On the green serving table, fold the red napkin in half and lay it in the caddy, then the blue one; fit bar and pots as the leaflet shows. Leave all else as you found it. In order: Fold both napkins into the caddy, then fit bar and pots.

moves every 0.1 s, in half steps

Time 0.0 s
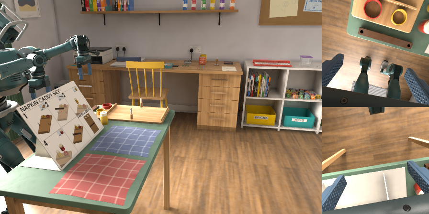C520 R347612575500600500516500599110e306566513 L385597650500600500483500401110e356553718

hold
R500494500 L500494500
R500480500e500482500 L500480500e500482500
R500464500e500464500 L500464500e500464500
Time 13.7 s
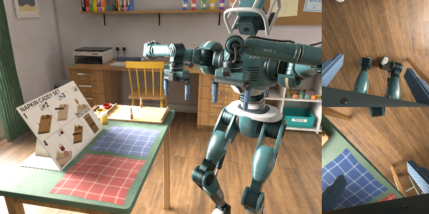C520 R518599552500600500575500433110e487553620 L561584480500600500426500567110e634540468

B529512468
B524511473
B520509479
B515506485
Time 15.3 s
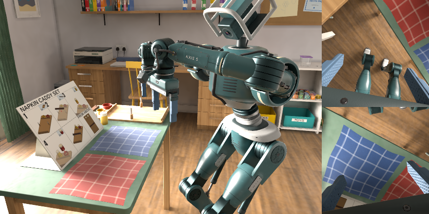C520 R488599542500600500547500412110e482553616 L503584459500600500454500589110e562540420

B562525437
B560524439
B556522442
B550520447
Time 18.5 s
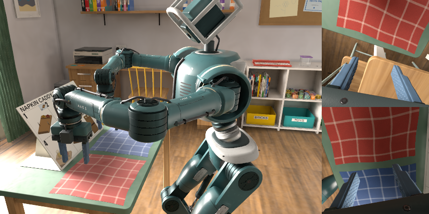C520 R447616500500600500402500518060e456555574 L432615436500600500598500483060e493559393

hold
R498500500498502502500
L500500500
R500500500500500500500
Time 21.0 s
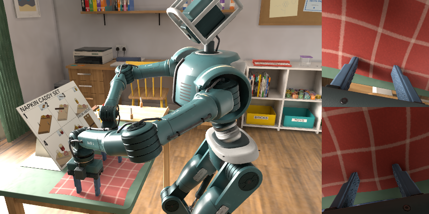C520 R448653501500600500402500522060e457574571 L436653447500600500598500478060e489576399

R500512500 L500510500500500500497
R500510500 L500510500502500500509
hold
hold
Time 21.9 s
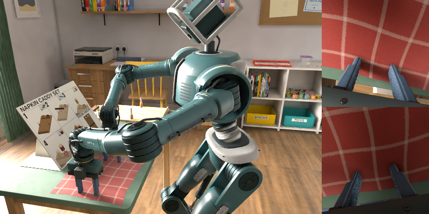C520 R449653501501600500402501522051e457574571 L436653447500600500597500477050e489576399

R500510500500502500490 L500510500500502500490
R498510502502502500490 L500510500500502500490
R498510502502502500490 L500510500502500500490
R498510502500502500490 L500510498502500500490
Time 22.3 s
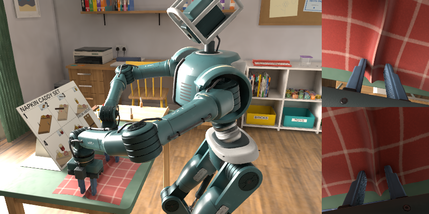C520 R449653501501600500403501523033e457574571 L436653447500600500597500477032e489576399

R498510502500502500490 L498510498500502500490
R498510502500502500490 L498510498500502500490
R498510502500502500490 L500510498500502500490
R498510502500502500490 L500510498500502500491
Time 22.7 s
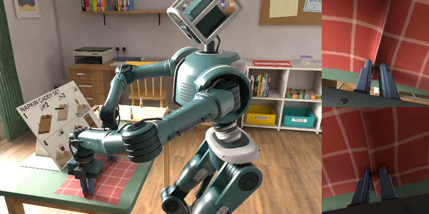C520 R449653501501600500403501524015e457574571 L436653447500600500597500475014e489576399

R498510502502502500492 L500510500500502500493
R498510502502502500495 L500510500500502500495
hold
hold
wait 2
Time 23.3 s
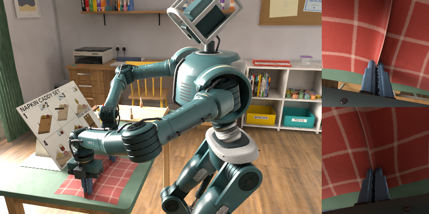C520 R449653500501600500403501525002e457574571 L436653447499600500597501474003e489576399

R498490500500500500500 L504492499
R498472500500498500500 L504472499502496498500
R498454498500496502500 L500452502
R500446500500496502500 L500446502500496500500
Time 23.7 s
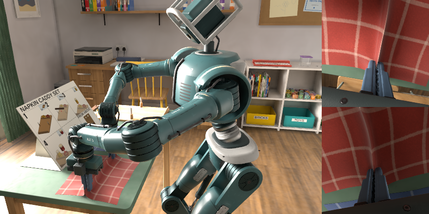C520 R448648500500600500403500524002e456571572 L436648447500600500597500476002e489574398

R500438498500496500500 L500440500
R502432498 L502434500
R502426500 L502426500
R504424499 L502422500e503460493
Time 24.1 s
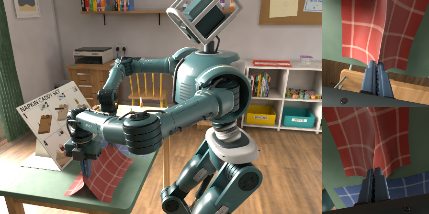C520 R448633500500600500402500522002e456564573 L436633447500600500597500477002e490568396

R507424494500502500500 L503424495500502500500e503460493
R512426489500506500500 L505426493500506500500
R521430483500508500500 L506430489500508500500
R529434480500510500500 L507434484500510498500
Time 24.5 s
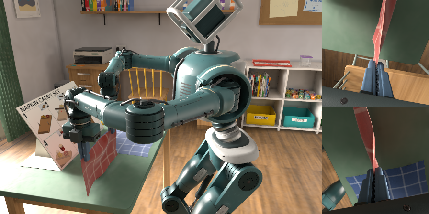C520 R451617498500600500403500526002e456555573 L437617446499600500596501474002e492560394

R534436475500512500500 L509436482500512498500
R539438470500514500500 L512438479500514500500
R540440467502516500500 L514440479500516500500
R542442467500516500500 L512442477500516500500e518472488
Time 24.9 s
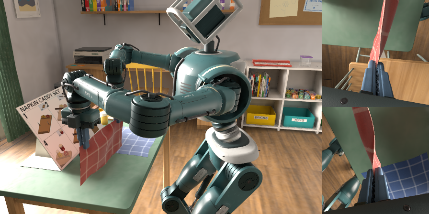C520 R459603492500600500407499536002e457548566 L439603441500600500593500464002e495555392

R542440467500516500500e509458465 L512440479500518500500
R539444470500516498500 L512444479500516500500
R523466481 L508466488
R507490493 L501490496
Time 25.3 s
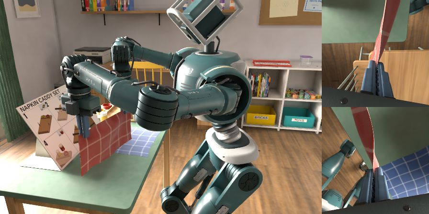C520 R466592486500600500411500545002e458541560 L442592437499600501589501454002e498550390

R500500500500500500500
R500502500 L500500500
hold
hold
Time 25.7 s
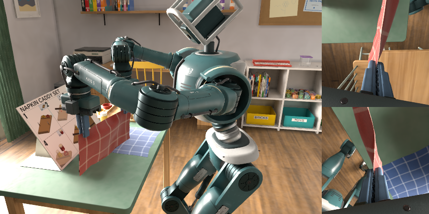C520 R466592486500600500411500545002e458541560 L442592437500600501589501455002e498550390

hold
R500500500 B500499499
B500497494
B500494485
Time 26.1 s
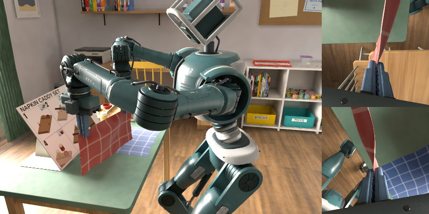C520 R466592487500600500411500546002e459541561 L441592438500600501589501454002e497550391

B501491475
B502488466
B502484458
B502481450
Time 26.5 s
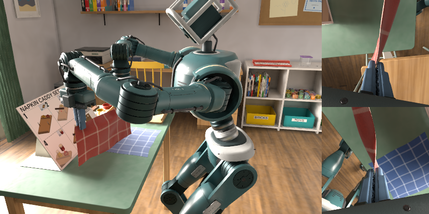C520 R463592500500600500416500554002e463541575 L434592455500600501584501446002e485550402

B502478443
B502476436
B503474431
L500500502500502500500 B503472426
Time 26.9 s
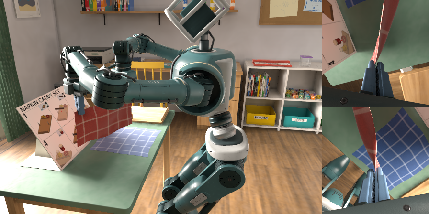C520 R462592528500600500428500569002e476541601 L424592489500600501572500431002e464550427

B502471423
B502470420
B502469420
B503469420
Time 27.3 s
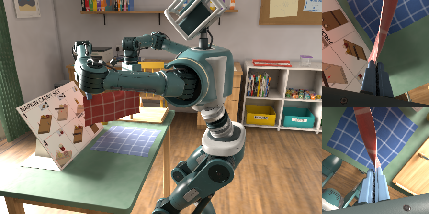C520 R468592562500600500446500584002e499541630 L422592533500600501553500415002e446550463

B503470421
B502471423
B502472426
B502474431
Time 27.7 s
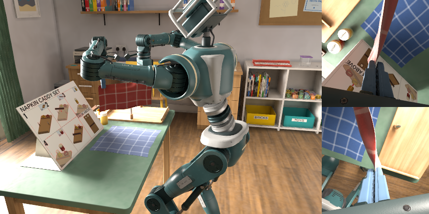C520 R481592593500600500468500595002e527541652 L430592576500600500531500405002e437550502

B502476436
L500500498 B502479443
B502481449
B502484458
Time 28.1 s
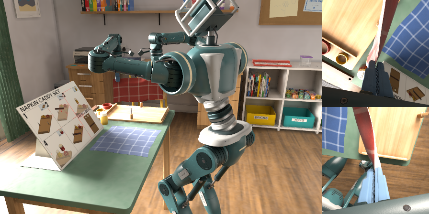C520 R496592614500600500485500599002e552541663 L442592606500600500514500401002e436550533

B502487466
B501491476
B501495485
hold
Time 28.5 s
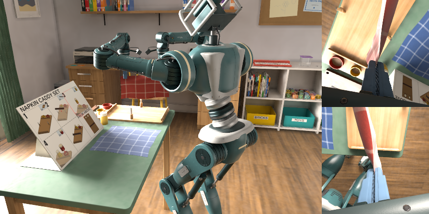C520 R503592622500600500493500600002e563541667 L449592618500600500506500400002e437550546

hold
hold
hold
hold
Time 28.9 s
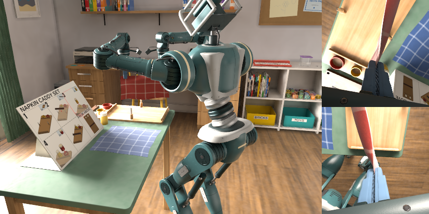C520 R504592622500600500493500600002e563541667 L449592619500600501506500400002e437550546

hold
hold
hold
hold
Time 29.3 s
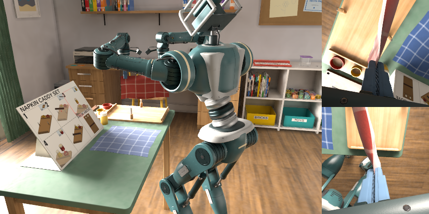C520 R504592622500600500493500600002e563541667 L449592619500600501506500400002e437550546

R488510511500508500500 L489508525500508500500
R475518519500516500500 L477518547500514500500
R470522524500518500500 L473524558500516500500
R470522524500518500500 L475522556500518500500
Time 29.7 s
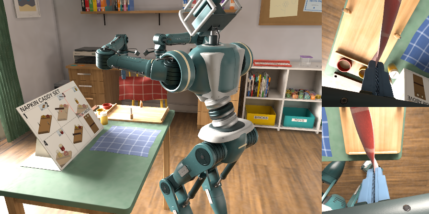C520 R499595626501600500502500600002e562542667 L445595627501600500497500400002e439552553

R472522524500518502500 L475520556500518502500
R472522524500516502500 L475522556500516502500
R474524524500516500500 L478524553500514502500
R477526525500514500500 L481526549500514500500
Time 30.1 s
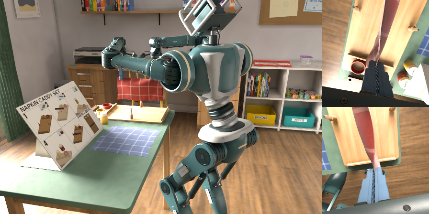C520 R493600631500600500515500599002e559545666 L440600639500600500485500401002e443554565

R485530526500510500500 L484530544500510500500e521508545
R491534524500508500500 L490534541502508502500e520506537
R495538526500506502500 L497538535
R499540527 L500540531
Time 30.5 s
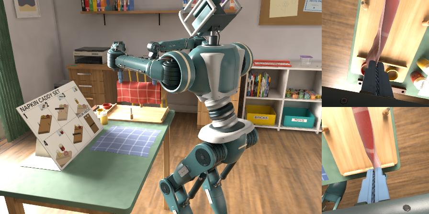C520 R491608636500600500521500598002e559550667 L438608648500600500479500402002e447556574

R502542522 L503542524500502500500
R503544514 L503544516
R503544504 L501542504
R499540494 L496540493
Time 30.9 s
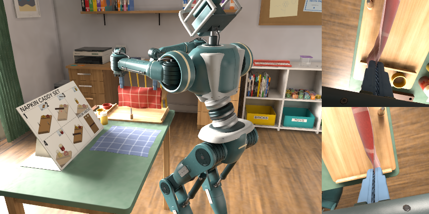C520 R491616640500600500522500598002e560554669 L439616652500600500478500403002e449561577

R496540480 L494542481
R494540473 L493540473
R494540469 L492540469
R493540467 L491540467
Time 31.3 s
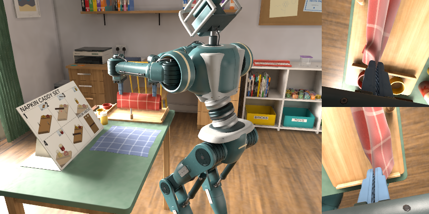C520 R490626634500600500522500598002e557559667 L437626646500600500478500403002e446566572

R493540467 L491538467
R493538467 L491538467
R493534467 L491536467e486510472
R494534469 L492534469e488506472
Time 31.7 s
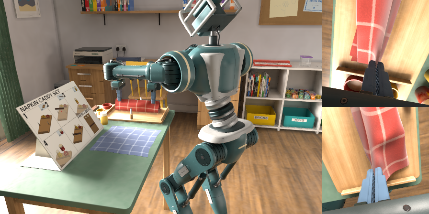C520 R489634627500600500521500598002e552563664 L435634639500600500478500403002e442569565

R494532469 L492530469
R494530469 L492530469
R494526471 L492528469500498500500
R494526471 L494526469
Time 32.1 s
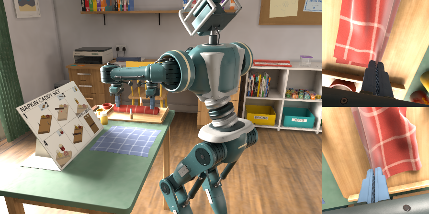C520 R487641620500600500522500598002e548567660 L434641632500600500478500402002e440571559

R494526469 L494524469
R494524469 L492524471
R494524471 L492524471
R494522473 L493522473
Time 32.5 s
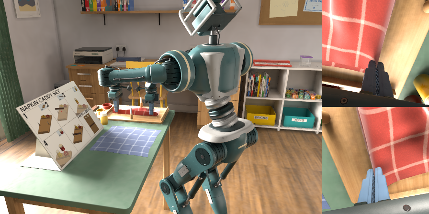C520 R486646613500600500521500598002e545570656 L432646625500600500478500402002e438573553

R496514482 L496514482
hold
hold
L498500500
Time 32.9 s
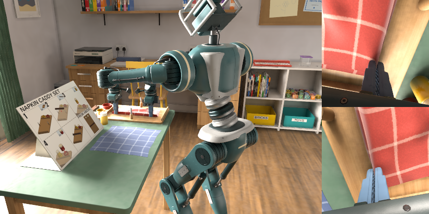C520 R486648611500600500522500598002e543572654 L432648623500600500478500402002e438574551

R500500500500500500507 L498500500500500500507
R500498498 L500500498
R500498498500500500512 L500498498500500500515
R499498496 L499498496
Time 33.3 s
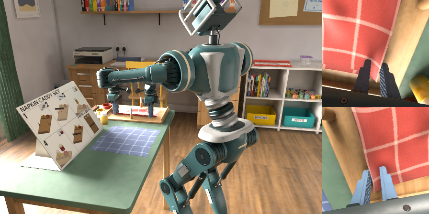C520 R486648611500600500522500598018e543571654 L432648623500600500478500402018e438574551

R499496496500500500508 L499496496500500500508
R499490496 L499490496
R499480494500500500504 L499480496500500500503
R499466494 L499466494
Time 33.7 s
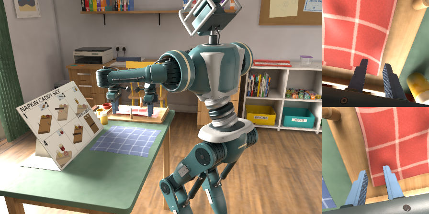C520 R485645610500600500522500598029e543570654 L431646622500600500478500402029e437573549

R499452496500500500506 L499452494500500500506
R500438500 L502438500
R503428504500500500507 L503428505500500500508e498466498
R504422511 L506422509e498460502
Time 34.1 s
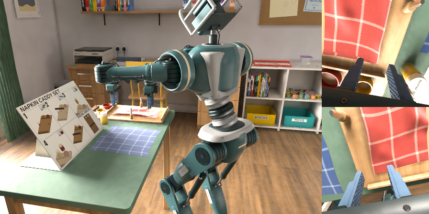C520 R485630610499600500522500598042e544563655 L431630622500600500479500402043e437567548

R506422519500496498504 L508422509500496500504
R511438524500488498500 L512438500498488500500
R516458527500480500500 L514458487500480500500
R520480531502470500500 L519480474500472500500
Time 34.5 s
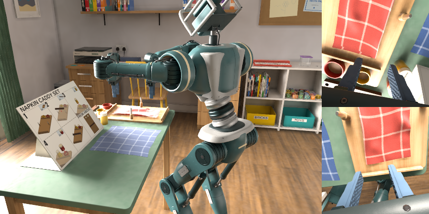C520 R488619615499600500513500599046e548556659 L434619622500600500487500401047e436562547

R523492534502466498504 L522492465500466498504
R523496534500464498500 L523498461500464498500
R521498534500464500500 L527498460500464500500
R517498535500464500500 L531498461498464500500
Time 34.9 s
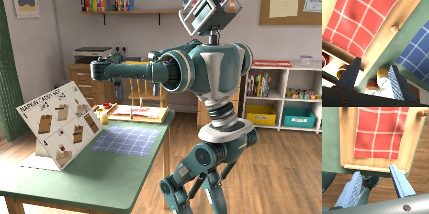C520 R492618622500600500486500599050e554556665 L439618614500600501513501401051e435561539

R513498534500464498504 L533498461498464500503
R511498533500466498500 L536498464500464498500e499494465
R511498533500466500500 L536498464500466498500
R513496532500464500500 L536498464500466500500
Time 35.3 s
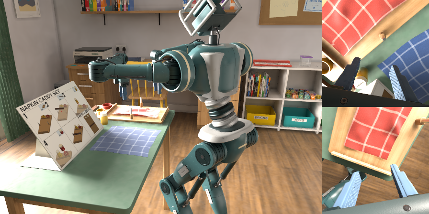C520 R496617631500600500457500590054e559556668 L448617604500600500542500409054e435561532

R515496532500464500504 L534498465500464500504
R517498531500464500500 L531498463500464498500
R517498533500464500500 L529498463500464498500
R517498533500466500500 L529498463500464500500
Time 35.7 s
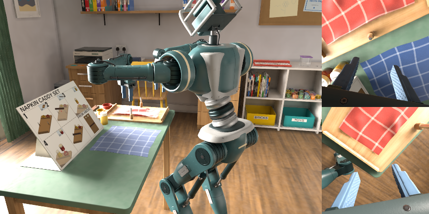C520 R499616638500600500434500575058e565556672 L454616596500600501565501424058e435561525

R517498531500468500500 L528498466498466500500
R510498518500480500500 L518500478498480498500
L505500493500494498503
R500500500
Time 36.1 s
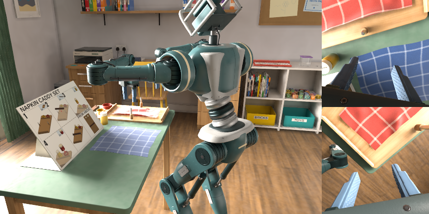C520 R501616641500600500426500567058e569557674 L457616593500600500574500433061e436561521

L500500500
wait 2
B500500501
B499502508
B497506521
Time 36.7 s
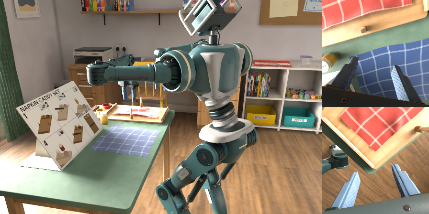C520 R499616640499600500425500566058e567557673 L457616590500600500575500434061e436561520

B494511536
B492515549
B490517559
R500500500 B489519567
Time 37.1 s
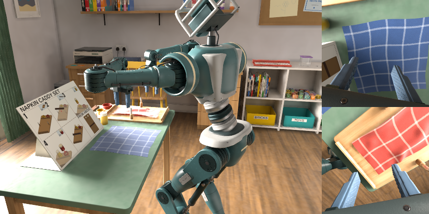C520 R485616621500600500415500553058e549557666 L450616566500600500585500447061e440561496

B488520571
B488520572
B488519569
B489518563
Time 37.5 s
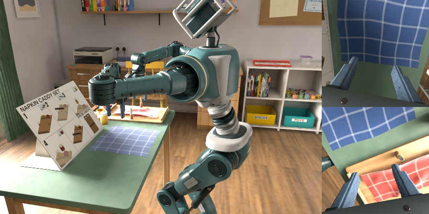C520 R470616593500600500406500534058e523557651 L448616531500600500594500466061e453561461

B491515554
B493512542
B496508529
B498504514
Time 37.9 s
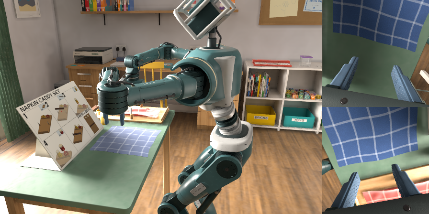C520 R465616576500600500403500523058e509557638 L450616513500600500597500477061e465561440

hold
R500500502500498500500
hold
hold
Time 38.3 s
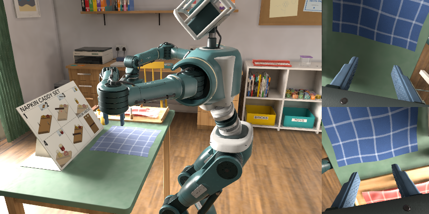C520 R465616577500600500402500522058e508557638 L450616513500600500597500477061e466561440

R500536500 L503536514
R498574500 L506572527
R498588500 L504586532
R500584498500502500500 L504582532
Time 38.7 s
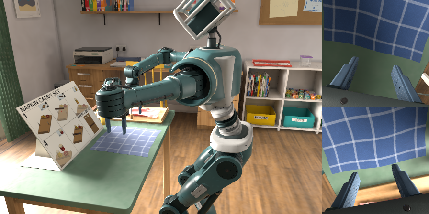C520 R465631576500600500402500522058e508563637 L451631518501600500597499477061e463566444

R500578498 L506576527
R498570500 L504570522
R500562500 L503560514e491518518
R500552500 L502552508
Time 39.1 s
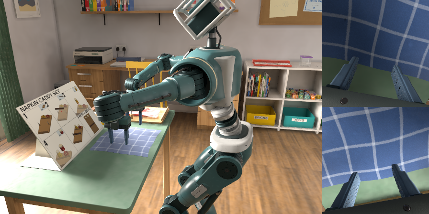C520 R465646576500600500403500523058e507571636 L452645523500600500597500477061e460572450

R500546500500500500500 L501544504
R500540500 L500540500
R500524500 L498522500
hold
